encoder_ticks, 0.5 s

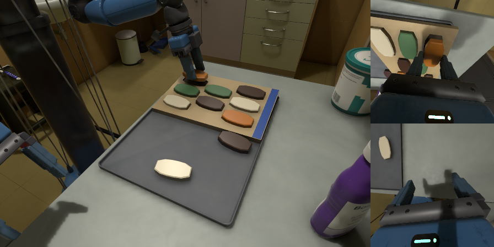R joints 0 2 112 15 -90 151, 521 -157 109, 38 26 -89, 54 -84 -1, 94. L joints 24 -19 125 0 -89 -7, 350 339 61, 27 13 -96, -30 95 4, 43. Torso joints 787. Base. Camera 824 -90 417, -59 46 -67, 65 75 -6
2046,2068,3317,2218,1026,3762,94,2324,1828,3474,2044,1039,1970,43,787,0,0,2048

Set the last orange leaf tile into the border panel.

2046,2068,3317,2218,1026,3762,94,2325,1831,3457,2048,1045,1970,32,787,0,0,2048
